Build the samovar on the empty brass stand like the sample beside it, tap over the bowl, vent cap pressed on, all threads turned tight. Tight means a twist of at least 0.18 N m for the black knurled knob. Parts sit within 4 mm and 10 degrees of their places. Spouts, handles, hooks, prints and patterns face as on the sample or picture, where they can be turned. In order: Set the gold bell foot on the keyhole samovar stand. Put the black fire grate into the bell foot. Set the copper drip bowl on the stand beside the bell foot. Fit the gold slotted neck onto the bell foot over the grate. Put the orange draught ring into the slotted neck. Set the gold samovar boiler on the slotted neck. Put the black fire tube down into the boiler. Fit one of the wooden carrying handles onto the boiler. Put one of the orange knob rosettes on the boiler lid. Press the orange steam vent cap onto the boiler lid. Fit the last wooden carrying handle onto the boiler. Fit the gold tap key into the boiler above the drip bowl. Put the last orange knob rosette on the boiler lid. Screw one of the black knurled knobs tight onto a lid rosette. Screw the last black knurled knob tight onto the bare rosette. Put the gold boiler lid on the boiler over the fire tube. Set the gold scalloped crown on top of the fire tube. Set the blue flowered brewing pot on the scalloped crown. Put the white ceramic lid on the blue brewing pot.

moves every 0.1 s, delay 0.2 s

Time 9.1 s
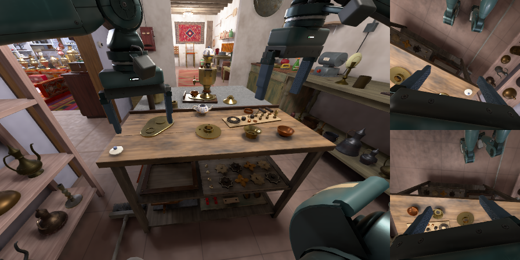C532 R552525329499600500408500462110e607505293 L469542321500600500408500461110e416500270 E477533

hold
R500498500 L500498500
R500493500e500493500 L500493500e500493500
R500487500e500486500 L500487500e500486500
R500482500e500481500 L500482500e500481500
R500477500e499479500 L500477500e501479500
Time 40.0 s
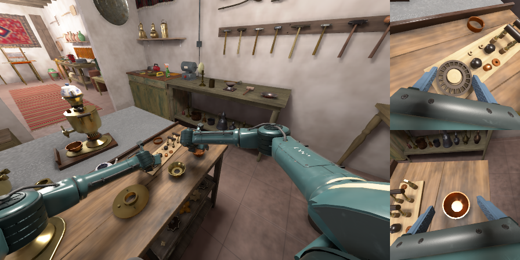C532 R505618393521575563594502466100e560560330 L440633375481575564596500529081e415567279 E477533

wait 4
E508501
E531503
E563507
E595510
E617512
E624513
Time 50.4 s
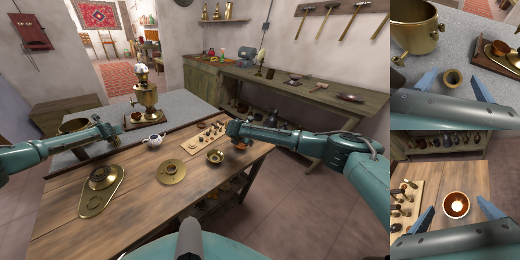C537 R563617381542575551576502435100e592558303 L382616391455562565582501557078e389556288 E498538

R501502502
R503505505
R505511507
R506516507
R504519505
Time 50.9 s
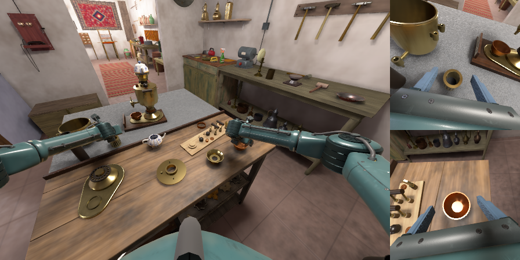C537 R564619383542575551576502435100e591559303 L382616391455562565582501557078e389556288 E498538

R501518502
R499513500
R500509499
R500504500
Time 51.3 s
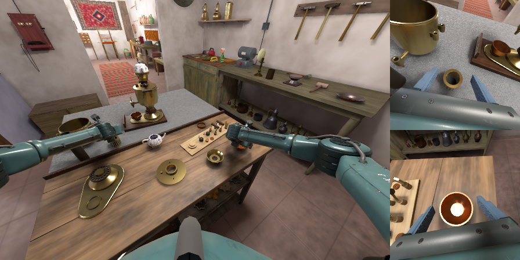C537 R565626384542575551576502435100e589563303 L382616391455562565582501557078e389556288 E498538

hold
hold
R500500500500500500460
R500500500500500500460
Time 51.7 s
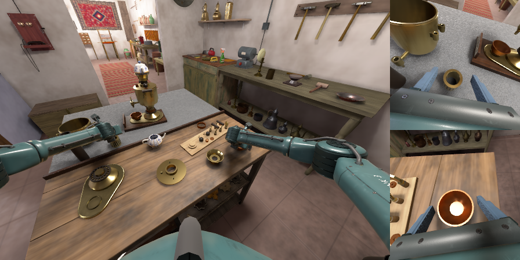C537 R565628384542575551576502435100e589564303 L382616391455562565582501557078e389556288 E498538

R500500500500500500460
R500500500500500500460
R500500500500500500460
R500500500500500500490
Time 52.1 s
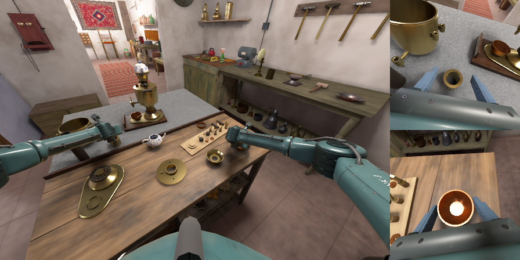C537 R565628385542575551576502435076e589564303 L382616391455562565582501557078e389556288 E498538

R500500500500500500490
R500500500500500500490
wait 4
R500496500 L499503502
R500491500 L497508504
R500484500e504489502 L497514504
R500479500 L498519504501500500500e509507507
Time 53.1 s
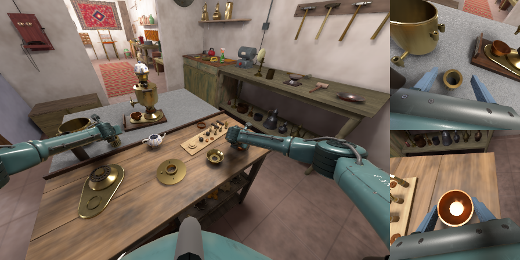C537 R565627384542575551576502435075e589563303 L382617391455562564582501557078e390557288 E498538

R500474500 L499521502
R500470500 L500519501
R500463500 L500516499
R500459501 L501511500
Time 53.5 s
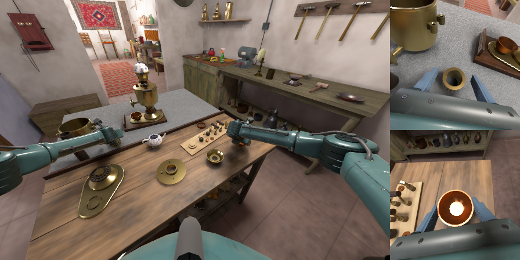C537 R565617384542575551576502435075e592557303 L381625393455561565582500557078e393560290 E498538

R500462501 L500505500
R500469500 L499502499500500500460
R500479500 L500500500500500500460
R500488500 L500500500500500500460
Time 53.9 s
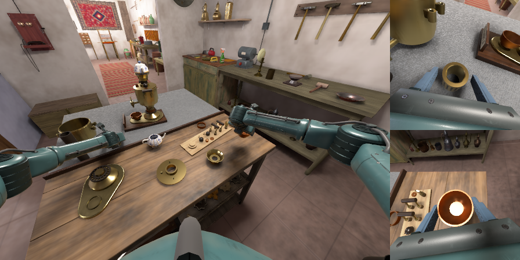C537 R565600384542575551576502435075e594550303 L381629393455561565582500557078e395562291 E498538

R500494500 L500500500500500500460
R500498500 L500500500500500500460
L500500500500500500490
L500500500500500500490
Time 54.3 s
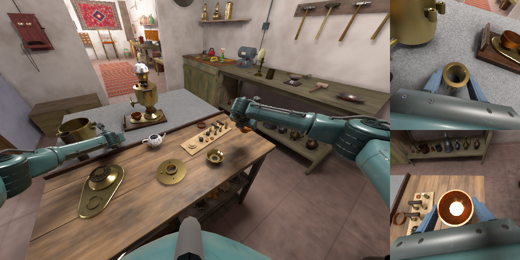C537 R565595384542575551576502435075e595548303 L381629393455561565582500557053e395562291 E498538

L500500500500500500490
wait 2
L500494500
L500488500
L500482500
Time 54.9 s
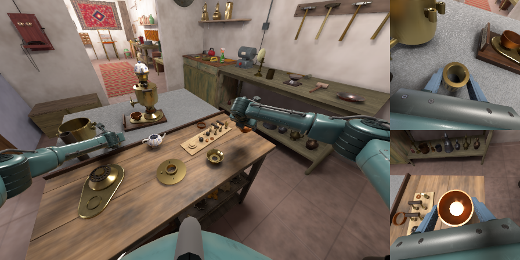C537 R565596384542575551576502435075e595548303 L381628393455561565582500557053e394561291 E498538

L502477499
L510473493500501500500
L519472486500502500500
L529474479500502500500
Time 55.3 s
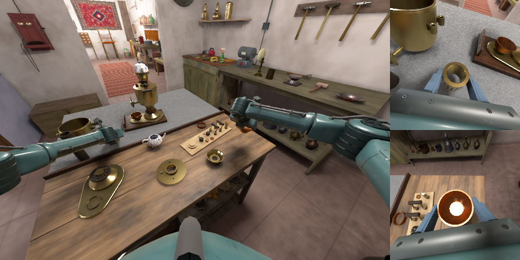C537 R565596384542575551576502435075e595548303 L383619391455561565583500556053e390557288 E498538

L535476475500502500500
L539479472500503500500
L540482472500503500500
L540485471500503500500
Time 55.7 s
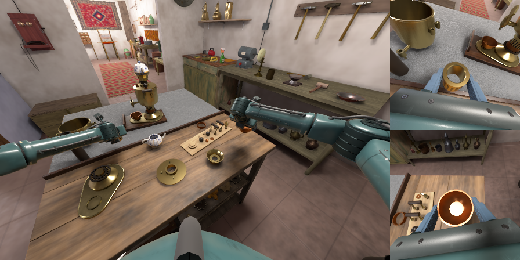C537 R565596384542575551576502435075e595548303 L398608381458561567585500553053e384552283 E498538

L540486471e498493499
L541486471500502500500
L541486471500503500500
L541486471500503499500
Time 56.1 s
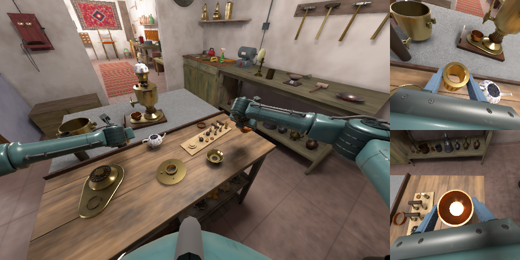C537 R565596384542575551576502435075e595548303 L415602368460561568587500550053e383550282 E498538

L540486472500503499500
L536487475500502500500
L530489479500502500500
L521492485
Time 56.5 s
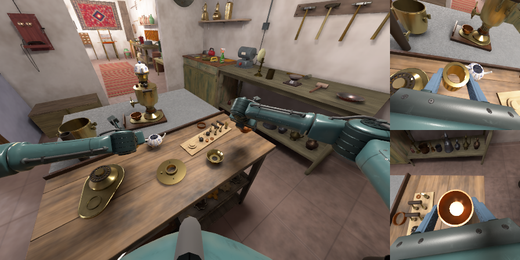C537 R565596384542575551576502435075e595549303 L432596356464561570589500546053e385549285 E498538

L513495492
L506497496
L502499499
hold
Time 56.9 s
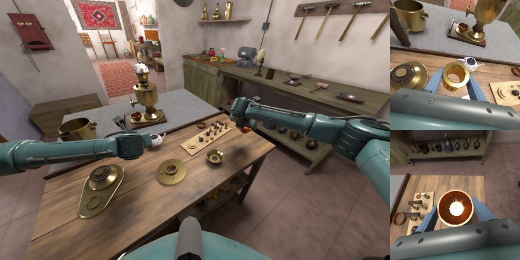C537 R565596384542575551576502435075e595549303 L439594351465562570589500545053e388549288 E498538

hold
hold
B500499506
B500497516
B501495527
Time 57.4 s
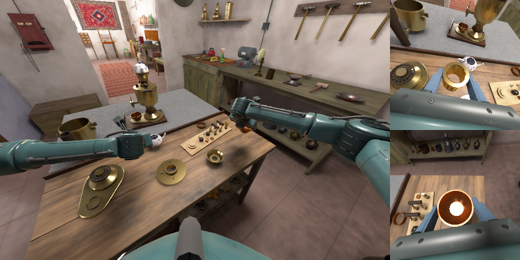C537 R565596384542575551576502435075e595548303 L439594351465562570589500545053e388549288 E498538

B501494538
B502493548
B502491556
B502489563
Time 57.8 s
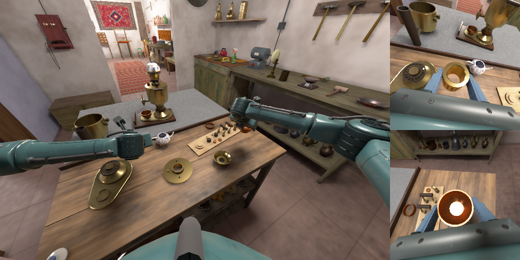C537 R565596384542575551576502435075e595549303 L439594351465562570589500545053e388549288 E498538

B502488569
B503488573
B503488576
B503488577
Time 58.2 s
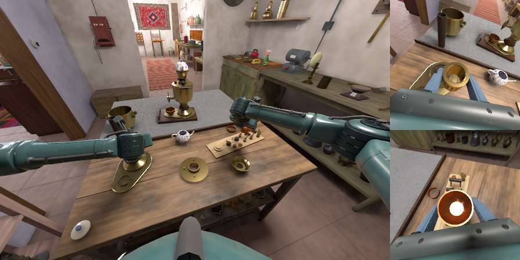C537 R565596384542575551576502435075e595549304 L439594351465562570589500545053e388549288 E498538

B502488576
B502488573
B502489570
B503490564
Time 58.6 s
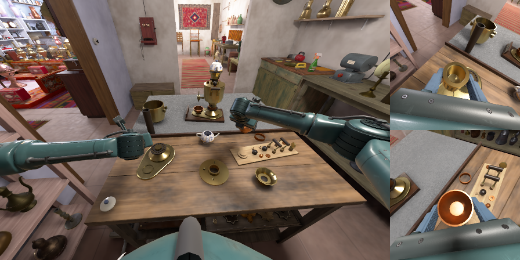C537 R565596384542575551576502435075e595548303 L439594351465562570589500545053e388549288 E498538

B502491556
B502492548
B501493540
B501495529
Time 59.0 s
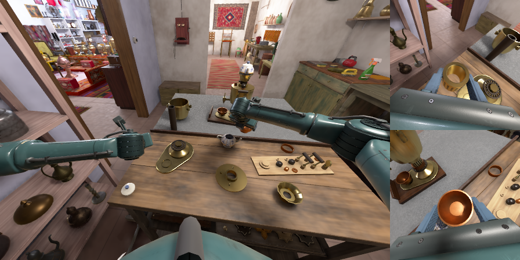C537 R565596384542575551576502435075e595548303 L439594351465562570589500545053e388549288 E498538

B500497518
hold
hold
hold
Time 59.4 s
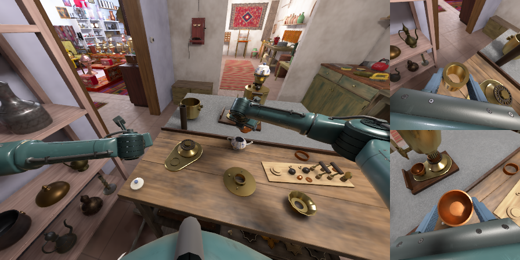C537 R565596384542575551576502435075e595548303 L439594351465562570589500545053e388549288 E498538

hold
hold
R496501498500498500500 L498501499500502500500
R491503496500496500500 L496504498500504500500
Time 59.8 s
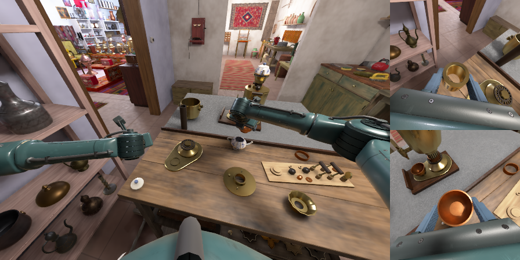C537 R565596384542575551576502435075e595548303 L439594351465562570589500545053e388549288 E498538

R483505492500492500500 L493508497500506500500
R474506489500488500500 L490511496500509500500
R467508485500486500500 L486514494500513500500
R462509483500484500500 L484516493501515500500
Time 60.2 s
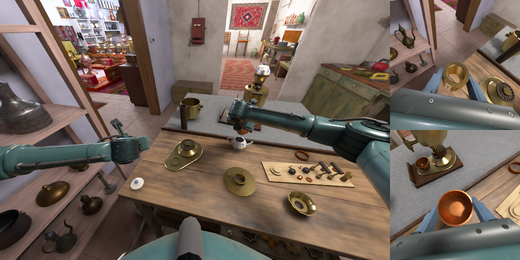C537 R558598381536575556583502445075e595550303 L436597350472562573593500536053e383550282 E498538

R460508482500482500500 L486515494501514500500
R460508481500482500500 L489513494500511500500
R460508481500482500500 L492509496500507500500
R459508482500482500500 L495505498500505500500
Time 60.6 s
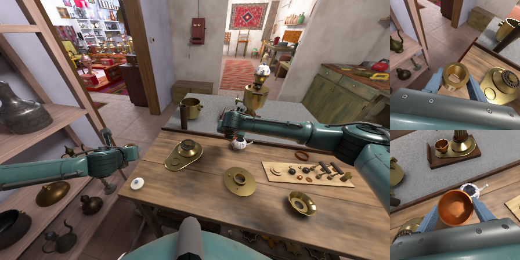C537 R541602373521574564595501468075e595552303 L429604347487561578599500517053e374549269 E498538

R460509482500482501500 L497502499
R460510481500482500500e491503504
R460510480500482500500e489502505
R460511481500482500500
